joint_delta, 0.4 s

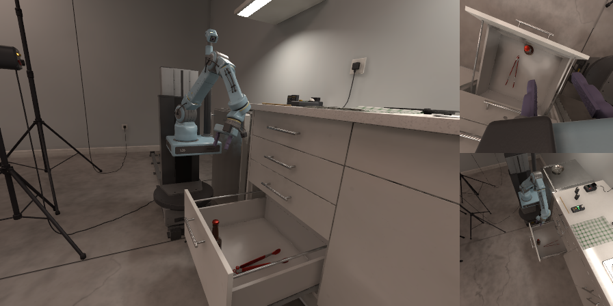R joints -24 41 -16 97 -30 48 69, 612 53 539, 14 -36 -92, -85 -53 8, 52. Torso joints 309. Camera 1413 -293 738, -88 40 -25, 41 91 5

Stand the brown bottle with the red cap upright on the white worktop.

R484648462404534473622500
